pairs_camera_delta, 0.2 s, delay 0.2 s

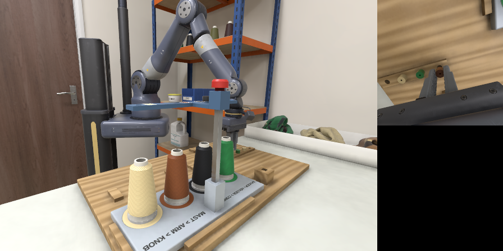R 165 85 701, -1 98 21, -75 12 -64, 17. Base. Camera 284, 2 -98 -21

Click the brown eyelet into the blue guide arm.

position x=-39 y=-73 z=-63 rotation rx=+0.0 ry=+0.0 rz=+0.1 grip=-17
